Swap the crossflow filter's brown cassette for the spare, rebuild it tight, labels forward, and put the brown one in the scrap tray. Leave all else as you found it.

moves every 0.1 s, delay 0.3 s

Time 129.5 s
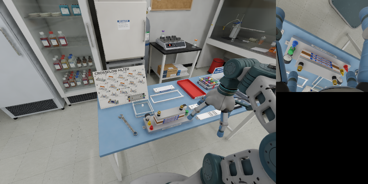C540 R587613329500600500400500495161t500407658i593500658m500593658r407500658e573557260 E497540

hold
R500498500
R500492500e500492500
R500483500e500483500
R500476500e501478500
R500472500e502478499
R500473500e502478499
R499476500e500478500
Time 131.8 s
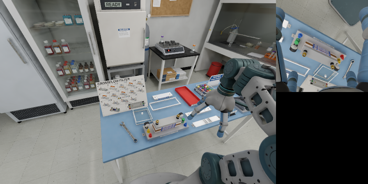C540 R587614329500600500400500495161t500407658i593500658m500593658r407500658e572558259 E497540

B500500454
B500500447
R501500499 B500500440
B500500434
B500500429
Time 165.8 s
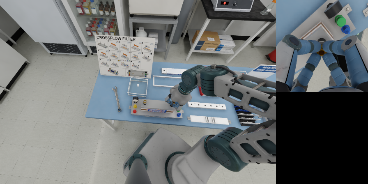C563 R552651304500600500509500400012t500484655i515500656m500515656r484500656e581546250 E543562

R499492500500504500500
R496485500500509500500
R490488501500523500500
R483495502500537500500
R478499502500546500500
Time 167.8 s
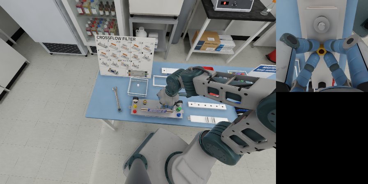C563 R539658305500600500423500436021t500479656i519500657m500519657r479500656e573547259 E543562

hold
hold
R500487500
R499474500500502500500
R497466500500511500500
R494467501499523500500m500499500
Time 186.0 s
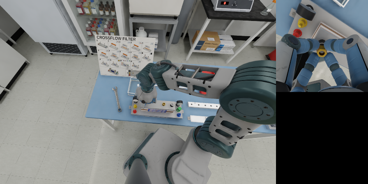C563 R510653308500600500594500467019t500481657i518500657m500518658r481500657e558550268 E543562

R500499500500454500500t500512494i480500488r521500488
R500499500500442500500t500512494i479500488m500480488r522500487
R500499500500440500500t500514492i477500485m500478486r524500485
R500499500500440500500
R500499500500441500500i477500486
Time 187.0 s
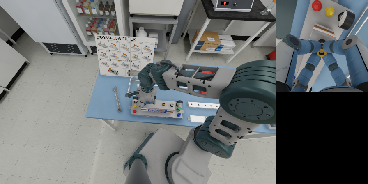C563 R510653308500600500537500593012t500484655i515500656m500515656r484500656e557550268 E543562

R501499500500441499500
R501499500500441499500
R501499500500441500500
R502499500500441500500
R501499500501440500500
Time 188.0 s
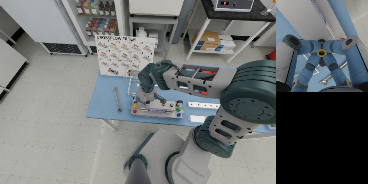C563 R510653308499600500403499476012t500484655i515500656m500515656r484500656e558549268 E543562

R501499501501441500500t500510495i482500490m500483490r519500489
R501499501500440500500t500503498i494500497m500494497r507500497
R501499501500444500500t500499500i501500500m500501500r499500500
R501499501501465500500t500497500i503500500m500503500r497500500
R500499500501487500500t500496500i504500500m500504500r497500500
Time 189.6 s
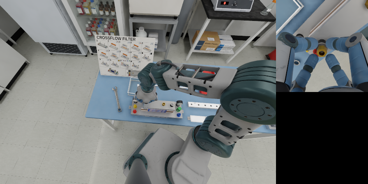C563 R510653308500600501484501401028t500476657i523500657m500523657r477500657e558549268 E543562

R501500499500559500500
R500500500500559501500i501500500
R499500501500559501500
R500499500500559500500
R501500500499560500500
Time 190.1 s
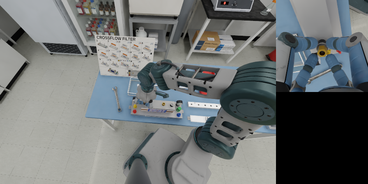C563 R510652308500600500405500468029t500476657i524500657m500524657r476500658e558550268 E543562

R501500500499560500500
R501500500500559500500
R500500500500559500500
R500500500500559501500
R500499500500559501500
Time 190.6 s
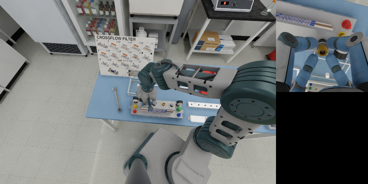C563 R510652308500600500428500569029t500476657i525500657m500524657r476500658e558550268 E543562

R500499499500559500500
R499499500500559500500t500504500i495500500m500496500r506500499
R500500500500559500500
R500500500500555501500t500505500r505500500
R500500500500535501500t500505500i495500500m500496500r504500500
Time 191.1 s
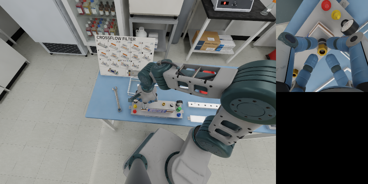C563 R510652308500600500527500596029t500476657i525500657m500524657r476500658e558549268 E543562

R500500500500513500500t500501500i499500500m500500501r500500501
Rt500504498i492500497m500493497r508500497
R500500500500496500500t500509495i485500492m500485492r515500492
R500499500500476500500t500507496i489500494m500489494r512500494
R500499500500454500500t500508497i488500494m500489495r513500493
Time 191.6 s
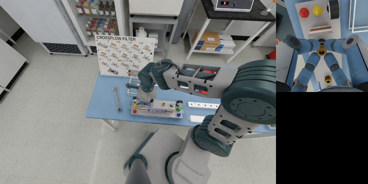C563 R510652308500600500585500552019t500482658i518500657m500519657r482500658e558549268 E543562

R500498500500443500500t500509495i485500492m500487493r515500491
R501498500500441500500t500511495i483500491m500484492r518500490
R500498500500441500500t500512493i480500488m500482489r520500488
R500498500501441500500t500514493i478500487m500479488r522500487
R501498500501440500500t500514492i477500486m500478487r524500486
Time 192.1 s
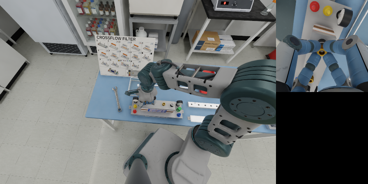C563 R510652308500600500545500589014t500484656i516500656m500516656r484500657e558549268 E543562

R501498500500440500500
R501497500500441499500
R501497500500441499500
R501497500501441500500
R501497500500441500500
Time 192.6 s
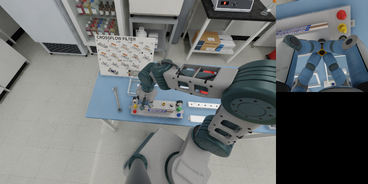C563 R510652308499600500442500581012t500484656i516500656m500515656r485500656e558549268 E543562

R501497500500441500500
R501497500501441500500
R501497500501441500500
R501497500501441499500
R501496500500441499500
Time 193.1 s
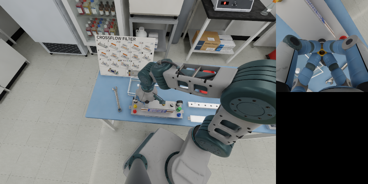C563 R510652308500600500401500487012t500484656i516500656m500516656r485500656e558549268 E543562

R501496500500441500500
R501499500500440500500
R501500500501444500500
R500500499501465500500
R500500500500487500500
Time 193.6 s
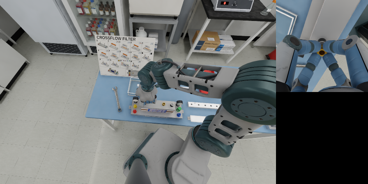C563 R510651308500600500466500406012t500484656i515500656m500515656r484500657e558549268 E543562

R500500500
Rt500509496i484499491m500485492r517499490
R501498500t500508496i484499491m500486492r516499490
R502492500500504500500i484499491
R504486500500510500500i484499491
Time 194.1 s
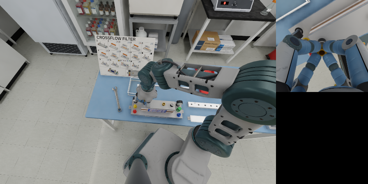C563 R510651308500600500519500402012t500484656i516500656m500515656r485500657e558549268 E543562

R510488499500524500500
R517495498500538500500
R521499498500546500500t500511495i482499490m500483491r519499490
R522501498500549500500t500512494i479499488m500481489r521499488
R519505498499545500500t500514492i477499485m500479487r524499485
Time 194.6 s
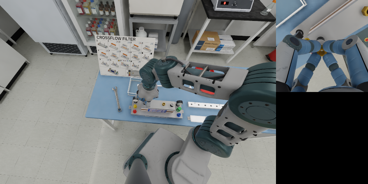C563 R512647308500600500501500400013t500484656i516500656m500516656r484500656e561548266 E543562

R516511499499537500500i477499485r524499485
R510519499500522499500i477499485r524499485
R504524500500509499500t500513493i477499486r524499485e494506508
R500521500t500511494i480499488m500482489r520499488
R500514499t500509495i484499491m500486492r516499491
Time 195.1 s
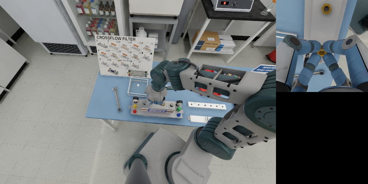C563 R522649307499600500429500430012t500484656i515500656m500515656r484500656e567547262 E543562

Rt500503498i495500497m500495497r506500497
R500501500t500499500i501500500m500501500r499500500
Rt500497500i503500500m500503500r497500500
Rt500495500i504500500m500505500r495500500
Rt500489500i511500500m500511500r489500500
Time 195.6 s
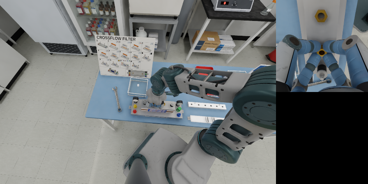C563 R523658306500600500423500436013t500484656i516500656m500516656r484500656e564549265 E543562

R500500500t500491501i510500501m500510501
hold
Rt500498501m500503501r497500501
hold
Rm500501501
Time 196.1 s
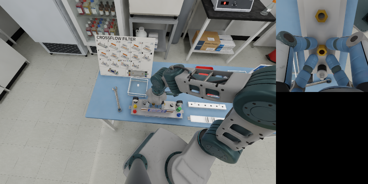C563 R524658307500600500424500436033t500473656i525500656m500526656r474500657e564549265 E543562

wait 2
R500487500
R500475500500503501500t500493501i507500501m500506500r494500500
R503475500500517501500t500482501i519500501m500518500r482500500
R506482499500532500500t500471500i530500500m500529500r471500500
R508491499500542500500m500525500r475500500
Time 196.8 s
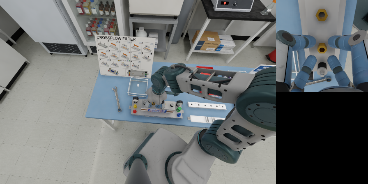C563 R523654307500600500423500436039t500471657i528500657m500529658r471500658e565549264 E543562

R508497499499547500500t500486499
R509500500499549500500
R509500500499549500500i502500500
R509500499500549500500
R508500499500547500500
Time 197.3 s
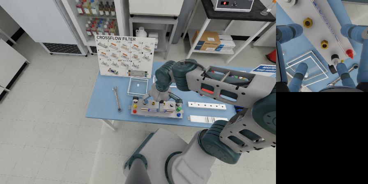C563 R527648306500600500400500497098t500441657i558500657m500558658r442500658e570547260 E543562

R507500499500539500500
R505500499500529500500
R503500500500515500500
R501500500500505500500
hold
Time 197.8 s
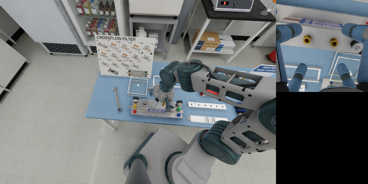C563 R531648306500600500429500571100t500440657i559500657m500559658r441500658e572547258 E543562

hold
hold
R499512500499499500500
R499524500
R499533500
R500535500
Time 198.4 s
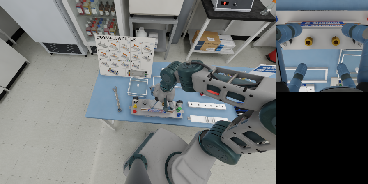C563 R532648306500600501436500577100t500440657i559500657m500559658r441500658e572547258 E543562

R500529500
R500520500
R500510499
R501503499
hold
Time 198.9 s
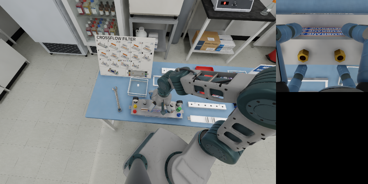C563 R531663306500600499435501576100t500440657i559500657m500559658r441500658e566549266 E543562

Rt500506500i494500500m500494500r506500500
Rt500512500i488500500m500488500r512500500
Rt500512500i488500500m500488500r512500500
Rt500512500i488500500m500488500r512500500
Rt500501500i499500500m500498499r502500499
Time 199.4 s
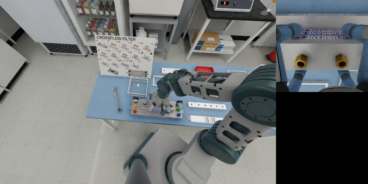C563 R531666306500600500435500576099t500441657i558500657m500559658r441500658e565550267 E543562

Rt500513497i480500495m500478494r522500494
Rt500527491i460500485m500458484r542500484
Rt500536485i448500474m500447474r553500474
Rt500535486i449500475m500448475r552500475
Rt500534487i450500476
hold
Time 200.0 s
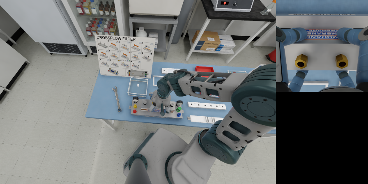C563 R531666306500600500435500576079t500452657i548500657m500549657r451500657e565550267 E543562

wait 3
R499498500
hold
hold
R499488500
R499477500
R499465501
R500453500
R500454500
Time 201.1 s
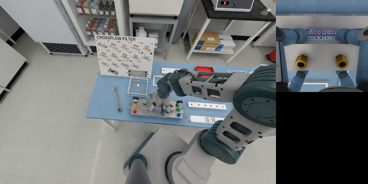C563 R531664305500600499435501576077t500453656i547500657m500549657r452500657e565550266 E543562

R500464500
R500479500
hold
R501495500
hold
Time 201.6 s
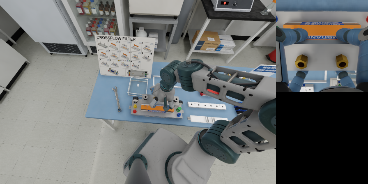C563 R531647306500600500435500576077t500453656i547500657m500549657r452500657e572547258 E543562

hold
hold
R508495508
R517496518
R527497528
R532498534
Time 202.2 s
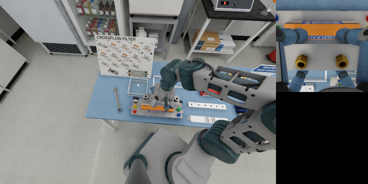C563 R532646306500600499435501576077t500453656i547500657m500549657r452500657e573547257 E543562

R535502537501501500500
R536506537
R534514534
R529522530e504514527
R520533521
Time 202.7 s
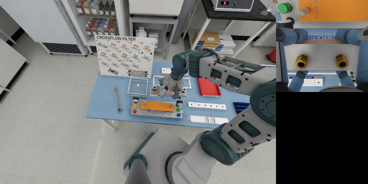C563 R547648323500600499435500576077t500453656i547500657m500549657r452500657e573548264 E543562

R511541512
R504545504
R500543500
R499533498
R498522498
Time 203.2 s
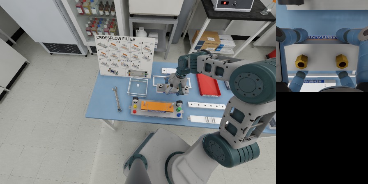C563 R559667335500600499436500576077t500453656i547500657m500549657r452500657e574556279 E543562

R498512499
R499506499
hold
R500499499
hold
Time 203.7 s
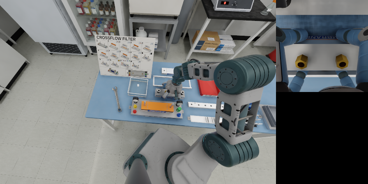C563 R558683335500600500436500576077t500453656i547500657m500549657r452500657e571563289 E543562

hold
R500503499t500518496i473500492m500472492r528500492
Rt500499500i501500500m500499500r501500500
Rt500498500i502500500m500502500r498500500
Rt500496500i504500500m500504500r496500500
Rt500493500i508500500m500507500r493500500
Rt500492500i509500500m500508500r492500500
Rt500494501i509500501m500507500r492500500
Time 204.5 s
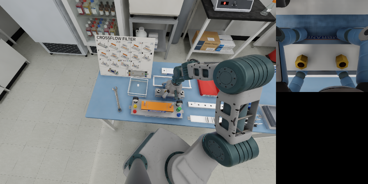C563 R558683335500600500436500576081t500451657i549500657m500551657r450500657e571563290 E543562

Rt500498501i507500501m500502500
R501494499r496500500
R501483499r501500500
R500467498i499500500m500499500r502500500
R498454498i497500500r503500500
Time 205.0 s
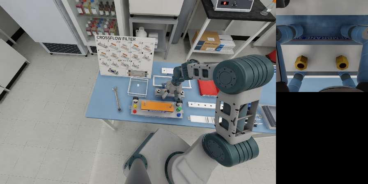C563 R558684335500600500436500576098t500442657i558500657m500559657r441500657e571564290 E543562

R496448496
R492447492
R486450485t500498500i501500500m500501500r499500500
R479456477r498500500
R472468470
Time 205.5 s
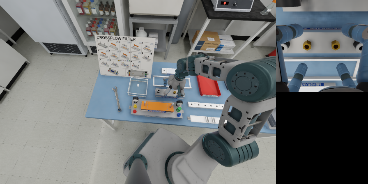C563 R558665334500600501436499576097t500443658i559500658m500558657r442500657e573555279 E543562

R466482464m500501500
R462492461
R462498460
R468503466
R477509476499499501500
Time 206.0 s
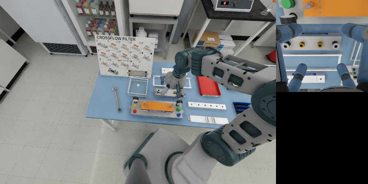C563 R546646321500600501436499577099t500441658i559500658m500559657r441500657e574548263 E543562

R487509487
R495505494
hold
hold
hold
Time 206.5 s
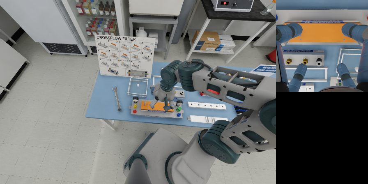C563 R531648306500600501435500576100t500441658i560500658m500559657r441500657e572547258 E543562

hold
hold
hold
R500501500
hold
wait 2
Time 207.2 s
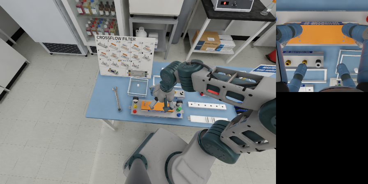C563 R531648306499600500435500576100t500441658i560500658m500559657r441500657e572547258 E543562

R501509500
R501520500
R500529500
R500533500
R500534500
R500530500
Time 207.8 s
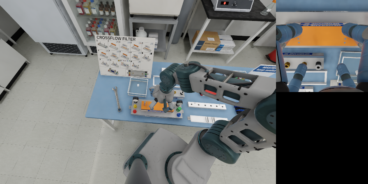C563 R531652306500600500435500576100t500441658i560500658m500559657r441500657e571547260 E543562

R500523500
R501515499e495507507
R501508499e499505502
R501502500500501500500
hold
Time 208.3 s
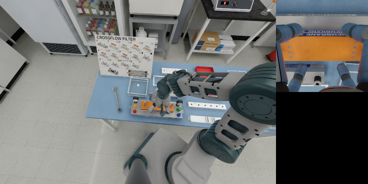C563 R531669306500600500435500576100t500441658i560500658m500559657r441500657e563550269 E543562

R499499500500500500500t500506500i494500500m500494500r506500500
Rt500512500i488500500m500488500r512500500
Rt500512500m500488500r512500500
Rt500502500i498500500m500498500r502500500
Rt500501499i497500499m500495499r505500499
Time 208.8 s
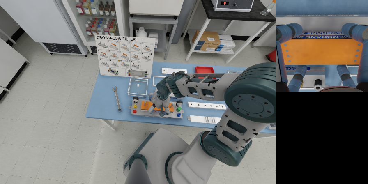C563 R531671306500600500436500577098t500442658i559500658m500558657r441500657e563552269 E543562

Rt500506498i489500497m500488498r512500498
Rt500511497i483500496m500481496r519500496
Rt500510498
hold
hold
R500492500
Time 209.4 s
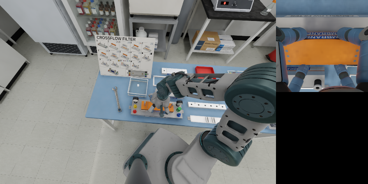C563 R531671306500600500436500576081t500451657i549500657m500550657r450500657e563552269 E543562

R500483500
R500473500
R500467500
R500464500
R500465500
R500470500
